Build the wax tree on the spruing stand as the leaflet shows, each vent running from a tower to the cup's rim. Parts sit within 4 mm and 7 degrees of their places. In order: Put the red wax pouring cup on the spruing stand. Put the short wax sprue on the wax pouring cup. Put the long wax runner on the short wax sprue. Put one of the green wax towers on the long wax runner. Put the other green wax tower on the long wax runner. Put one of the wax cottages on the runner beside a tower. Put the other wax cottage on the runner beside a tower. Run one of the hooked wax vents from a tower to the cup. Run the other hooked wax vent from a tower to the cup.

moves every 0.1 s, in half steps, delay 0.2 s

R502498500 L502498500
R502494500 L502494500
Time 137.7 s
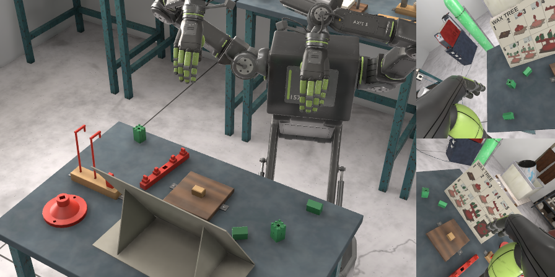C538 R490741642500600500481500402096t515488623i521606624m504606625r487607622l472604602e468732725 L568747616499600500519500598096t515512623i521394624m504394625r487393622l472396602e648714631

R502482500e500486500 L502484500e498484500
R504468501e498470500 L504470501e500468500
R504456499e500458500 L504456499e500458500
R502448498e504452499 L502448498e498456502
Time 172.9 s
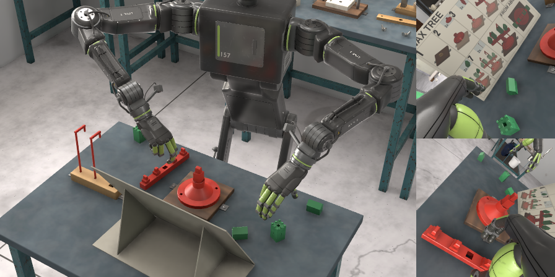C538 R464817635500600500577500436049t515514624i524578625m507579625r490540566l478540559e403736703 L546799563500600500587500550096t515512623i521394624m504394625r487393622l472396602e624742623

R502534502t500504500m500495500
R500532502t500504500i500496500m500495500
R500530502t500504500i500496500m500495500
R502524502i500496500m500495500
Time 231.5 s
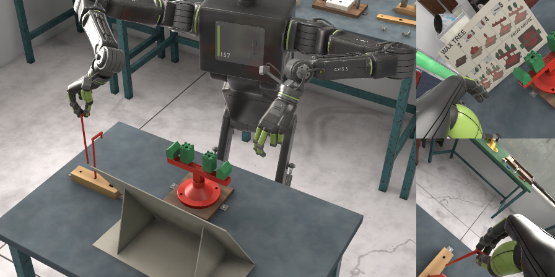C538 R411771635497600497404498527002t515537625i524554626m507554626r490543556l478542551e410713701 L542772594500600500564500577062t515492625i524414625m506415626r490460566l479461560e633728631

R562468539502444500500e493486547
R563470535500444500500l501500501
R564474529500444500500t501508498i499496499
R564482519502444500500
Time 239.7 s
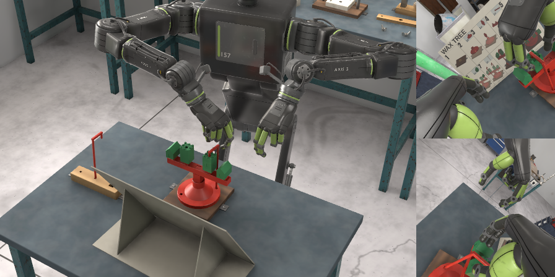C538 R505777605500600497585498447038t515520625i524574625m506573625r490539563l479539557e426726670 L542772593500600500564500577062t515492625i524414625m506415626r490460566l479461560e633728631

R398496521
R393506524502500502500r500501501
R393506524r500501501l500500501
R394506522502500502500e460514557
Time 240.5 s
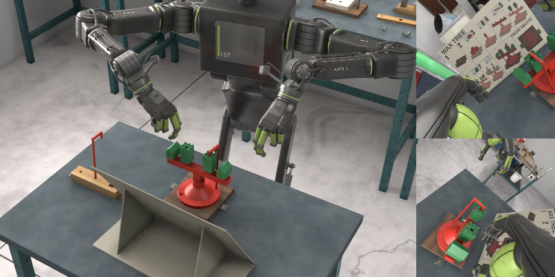C538 R460776614497600498585501447038t515520624i524574625m506574625r490540566l478539560e408732694 L542772594500600500564500577062t515492625i524414625m506415626r490460566l479461560e633728631

R394504522500502502500e484504538
R394504522501502504500
R398504521
R407504518
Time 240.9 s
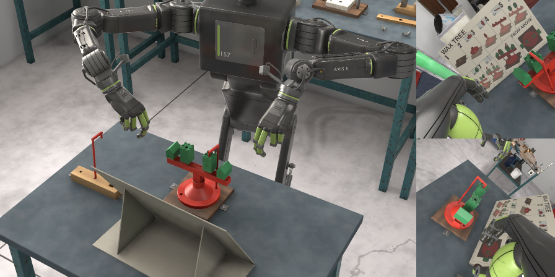C538 R436778618496600498584503446038t515520624i524574625m506574625r490540566l478539560e404734703 L542773594500600500564500577062t515492625i524414625m506415626r490460566l479461560e633728631

R415504516500500502500
R438502514499500504500
R461500511
R483500505502500502500
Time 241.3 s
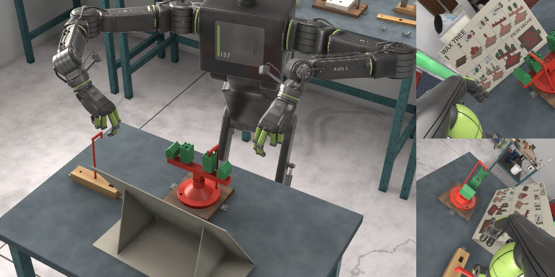C538 R420779621495600499584504446038t515520624i524574625m506574625r490540566l478539560e402736707 L542772594500600500564500577062t515492625i524414625m506415626r490460566l479461560e633728630

hold
hold
hold
hold
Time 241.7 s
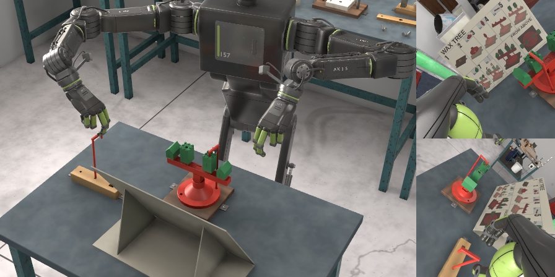C538 R416779622494600499584505446038t515520624i524574625m506574625r490540566l478539560e402736707 L542772594500600500564500577062t515492625i524414625m506415626r490460566l479461560e633728630

hold
hold
R504496501
hold
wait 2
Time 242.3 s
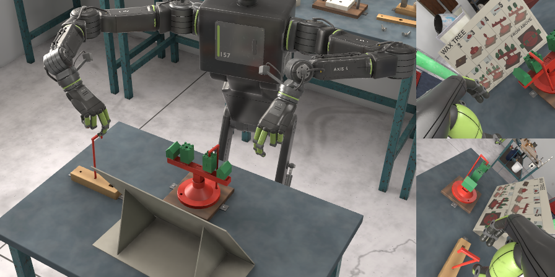C538 R416779622494600499584505446038t515520624i524574625m506574625r490540566l478539560e402736707 L542772594500600500564500577062t515492625i524414625m506415626r490460566l479461560e633728630

R500508502t500505500i500496500m500495500
R500518502e500500498
R498524502500500502500t500505500i500496500m500495500
R498524500t500504500i500496500m500495500
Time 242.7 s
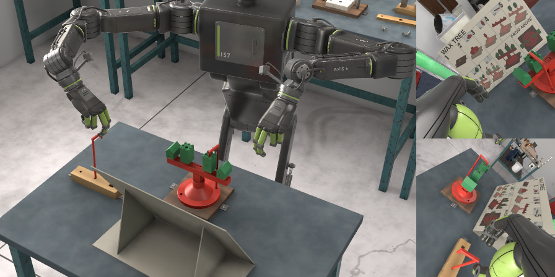C538 R416781622494600499584505446034t515523624i524572625m506571625r490540566l478539560e402736707 L542772594500600500564500577062t515492625i524414625m506415626r490460566l479461560e633728630

R500524502t500504500i500496500m500495500
R502518502t500504500i500496500m500495500
Rt500504500i500496500m500495500
Rt500504500i500496500m500495500
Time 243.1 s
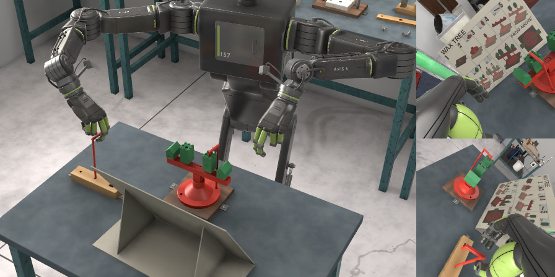C538 R415786622493600499584506446023t515528624i524567625m506565625r490540566l478539560e402738707 L542772594500600500564500577062t515492625i524414625m506415626r490460566l479461560e633728630

Rt500504500i500496500m500495500
R502498500t500504500i500496500m500495500
Rt500505500i500496500m500495500
Rt500505500i500496500m500494500
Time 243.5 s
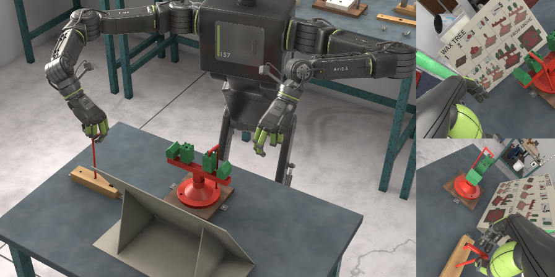C538 R416787622493600499584506446013t515533624i524562625m506559626r490540566l478539560e402738707 L542772594500600500564500577062t515492625i524414625m506415626r490460566l479461560e633728630

Rt499505500i500495500m500494500
Rt499500499i500495500m500499499
Rt500500499i500495500
Ri499495500
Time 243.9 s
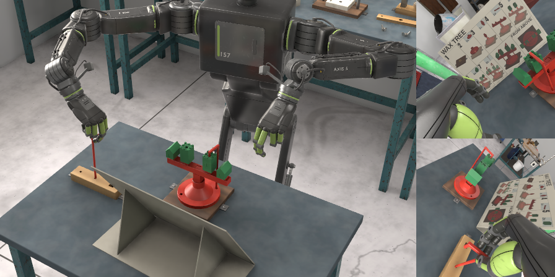C538 R416787622493600499584506446004t515536625i524556625m506554626r490540566l478539560e402738707 L542772594500600500564500577062t515492625i524414625m506415626r490460566l479461560e633728630

Rt500506499i499499500m500496499
Rt501513497i499498499m499493498r500500498l501500498
R502494502t502519494i498495497m499491496r500500497
R502484502t502518493i498493496m499491495l501500497
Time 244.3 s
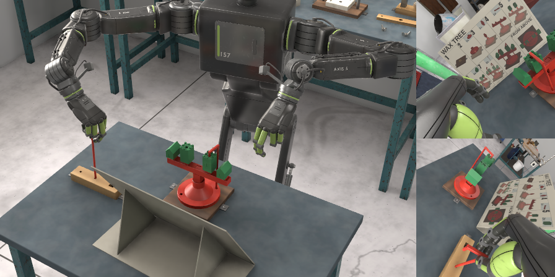C538 R416787622493600499584506446003t515535625i524554626m507554625r490540566l478539560e402738707 L542772594500600500564500577062t515492625i524414625m506415626r490460566l479461560e633728630

R502470502i498491496m499490495r500500497l501500497
R500460502t501517494r500500497
R498456502r500500497l500500498
R498462502m500491496r500500497l500500498
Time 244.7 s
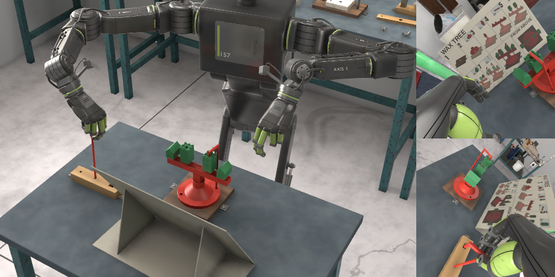C538 R415782622493600499584505446001t515537624i523555625m505553625r490540562l479539556e402737707 L542772594500600500564500577062t515492625i524414625m506415626r490460566l479461560e633728630

R500470502
R500482502r500501497l500501498
hold
hold
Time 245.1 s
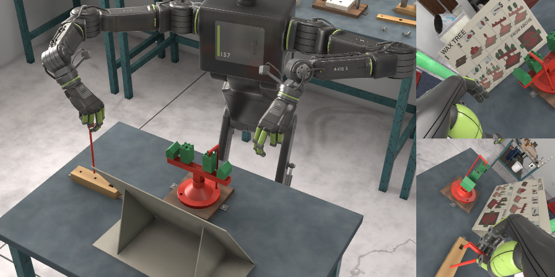C538 R415776622493600499584505446001t515537624i523554625m505553626r490540559l479539554e403735706 L542772594500600500564500577062t515492625i524414625m506415626r490460566l479461560e633728630

Rr499501499l500501499
R504496501t500516495i499493498m500492496
R508482500t500513496i499494498m500493497r500501499l500501499
R517468497498498500500t499511496i499495498m500494497r500501499l500501499
R543474486498496500500t499510496e507482485
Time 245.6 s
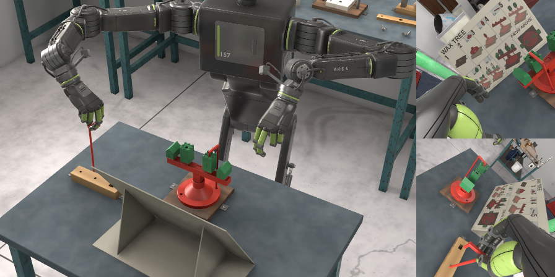C538 R415775621493600499584506446001t515537625i524554625m506553626r490542557l478541552e403734706 L542772594500600500564500577062t515492625i524414625m506415626r490460566l479461560e633728630

R571490471498496500500t500509497i499496498m500494497r500501499
R588498464498496498500i499497499
R593502461498496498500r500501500
R593502461498496498500t500509498m499495498
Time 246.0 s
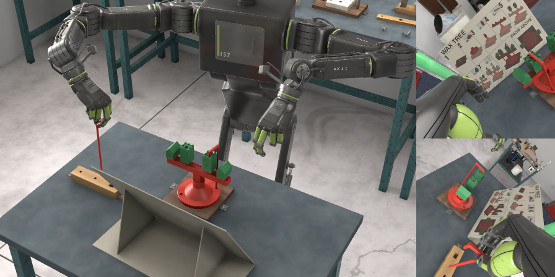C538 R426772617493600498585504448002t515536624i524554625m506553626r490542556l478542551e405732701 L542772594500600500564500577062t515492625i524414625m506415626r490460566l479461560e633728630

R593502463498496498500t499508498e524492448
R593502463498496498500r500500501l501500501e526494450
R591502463496496497500e528496448
R591504463496494497500e536494442
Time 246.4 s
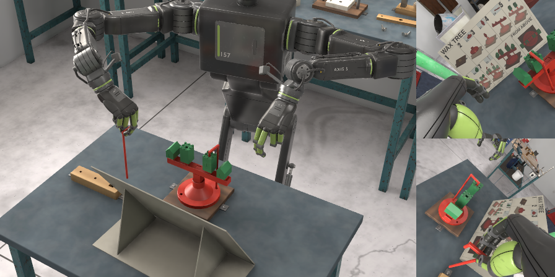C538 R448773607495600497587503451002t514536625i523555625m506553626r490543556l478542551e410731690 L542772594500600500564500577062t515492625i524414625m506415626r490460566l479461560e633728630

R591504463i500497499l500499501
R590502465498496498500r500499501
R587502472496496497500
R571512502
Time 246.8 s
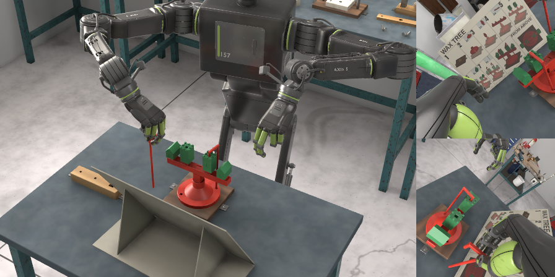C538 R466774599497600496589501454002t514536625i524555625m506553626r490543557l478541552e418730678 L542772594500600500564500577062t515492625i524414625m506415626r490460566l479461560e633728631

R551520532
R528516542e490500510
R518508534e492494511
R508502520
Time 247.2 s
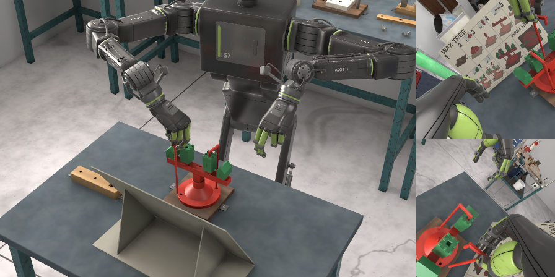C538 R480777600497600494589500455002t514536625i524555625m506553626r490542558l478541553e419731677 L542772593500600500564500577062t515492625i524414625m506415626r490460566l479461560e633728631

hold
hold
hold
hold
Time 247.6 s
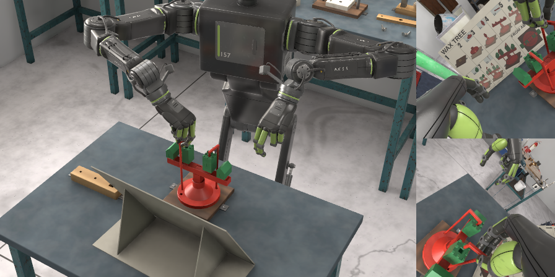C538 R482778604498600494589499455002t514536625i524555625m506553626r490542558l478541553e418730678 L542772594500600500564500577062t515492625i524414625m506415626r490460566l479461560e633728631

hold
R497496504
hold
hold
hold
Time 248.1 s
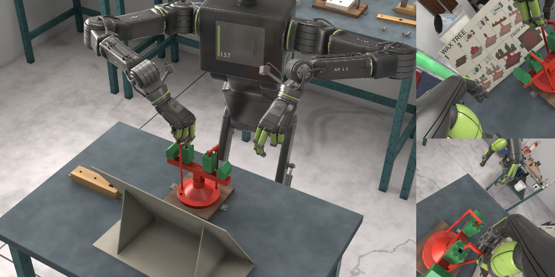C538 R481778604498600494589499455002t514536625i524555625m506553626r490542558l478541553e418730678 L542772594500600500564500577062t515492625i524414625m506415626r490460566l479461560e633728631

R499500504
R499502504498504500500
R499508504
R499512504498502502500
R499512504
R498508502
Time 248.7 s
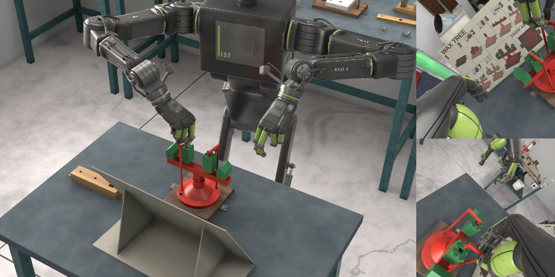C538 R481780604497600493589499454002t514536625i524555625m506553626r490542558l478541553e417731678 L542772594500600500564500577062t515492625i524414625m506415626r490460566l479461560e633728631

R498506502
R500504502
R499502504
hold
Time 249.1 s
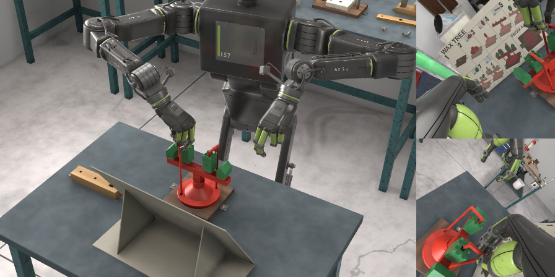C538 R481781604497600493589499454002t514536625i524555625m506553626r490542558l478541553e417731678 L542772593500600500564500577062t515492625i524414625m506415626r490460566l479461560e633728631

hold
hold
R502498502
R502500502
R500502502
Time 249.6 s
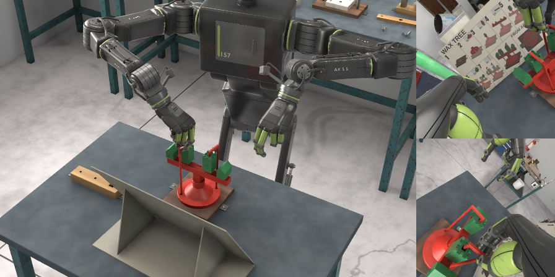C538 R481782604497600493589499454002t514536625i524555625m506553626r490542558l478541553e417731678 L542772594500600500564500577062t515492625i524414625m506415626r490460566l479461560e633728631

R500506502
R500506502
hold
R499500504
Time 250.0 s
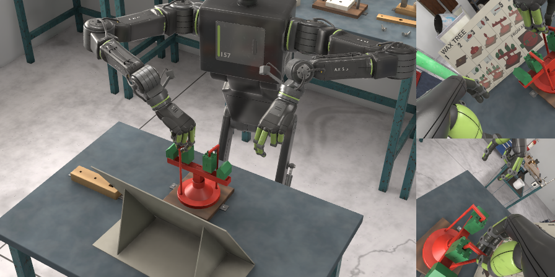C538 R481783604497600493589499454002t514536625i524555625m506553626r490542558l478541553e417732678 L542772594500600500564500577062t515492625i524414625m506415626r490460566l479461560e633728631

hold
hold
hold
R502496502t500504499i500499500m500497499
R504496503t499500500i500499500m500499500
